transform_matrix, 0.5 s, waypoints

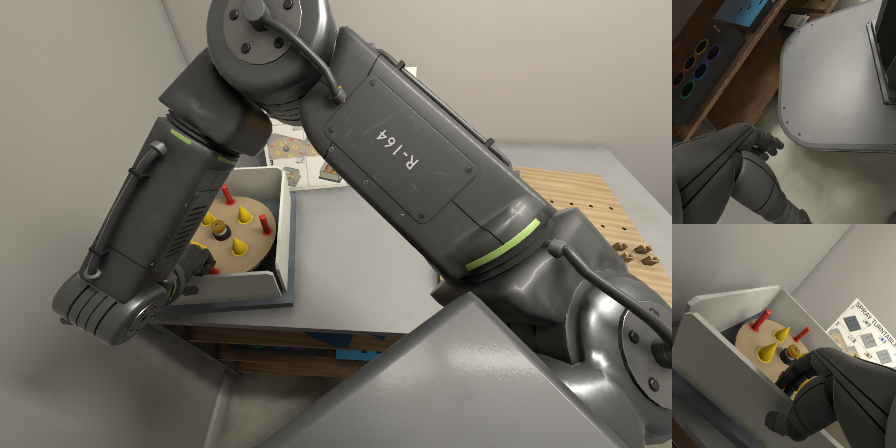R 431 58 942, 5 -4 -100, 89 -45 7, 22, tips 12 22 104, 20 56 105, 5 57 105, -8 34 53, -18 34 48. L 110 258 432, -30 35 -89, -57 68 46, 81, tips 13 10 103, 18 -89 104, 3 -90 105, -11 -90 102, -24 -88 86. Base. Head -32 52. Camera 116 -38 1376, 52 -33 -79, -53 -85 0
right matrix: 0.448 0.893 0.053 0.431 0.894 -0.446 -0.039 0.058 -0.012 0.065 -0.998 0.942; gripper: 0.022; thumb: 0.012 0.022 0.104; index: 0.020 0.056 0.105; middle: 0.005 0.057 0.105; ring: -0.008 0.034 0.053; little: -0.018 0.034 0.048
left matrix: -0.763 -0.571 -0.302 0.110 -0.646 0.677 0.352 0.258 0.004 0.464 -0.886 0.432; gripper: 0.081; thumb: 0.013 0.010 0.103; index: 0.018 -0.089 0.104; middle: 0.003 -0.090 0.105; ring: -0.011 -0.090 0.102; little: -0.024 -0.088 0.086
base: 0.000 0.000 0.000
head: -0.562 0.903

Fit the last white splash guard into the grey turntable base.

right matrix: 0.446 0.893 0.057 0.430 0.895 -0.444 -0.039 0.055 -0.010 0.069 -0.998 0.983; ring: -0.008 0.034 0.055; little: -0.018 0.034 0.049
left matrix: -0.763 -0.571 -0.302 0.110 -0.646 0.676 0.354 0.257 0.002 0.465 -0.885 0.432
